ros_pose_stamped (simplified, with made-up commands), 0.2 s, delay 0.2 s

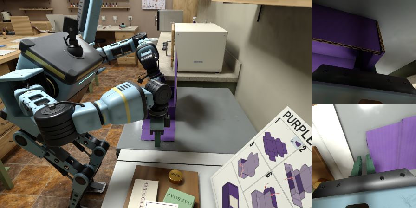R 587 -267 12, 0 -2 -100, -11 99 -2, 13. L 557 125 20, 38 5 -92, -10 99 1, 9. Base. Camera 681 -839 491, -15 87 -48, 99 17 0
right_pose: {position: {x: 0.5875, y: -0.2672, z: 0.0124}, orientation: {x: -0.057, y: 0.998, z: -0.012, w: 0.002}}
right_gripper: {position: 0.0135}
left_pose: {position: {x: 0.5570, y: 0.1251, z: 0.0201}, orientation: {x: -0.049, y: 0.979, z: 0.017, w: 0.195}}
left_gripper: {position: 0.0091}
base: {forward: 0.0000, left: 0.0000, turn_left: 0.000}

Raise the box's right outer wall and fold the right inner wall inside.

right_pose: {position: {x: 0.5878, y: -0.2612, z: 0.0214}, orientation: {x: -0.056, y: 0.998, z: -0.004, w: -0.001}}
right_gripper: {position: 0.0144}
left_pose: {position: {x: 0.5578, y: 0.1253, z: 0.0072}, orientation: {x: -0.048, y: 0.980, z: 0.026, w: 0.189}}
left_gripper: {position: 0.0073}
